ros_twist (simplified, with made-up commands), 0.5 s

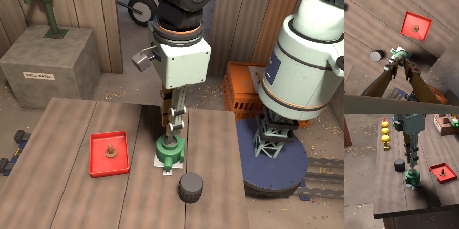R 528 513 133, 0 0 -100, 41 -91 0, 22. Camera 521 946 620, 1 -69 -73, -100 -7 5

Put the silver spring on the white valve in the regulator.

twist: {linear: {x: 0.000, y: -0.001, z: -0.063}, angular: {x: 0.00, y: 0.00, z: 0.00}}
gripper: {position: 0.017}
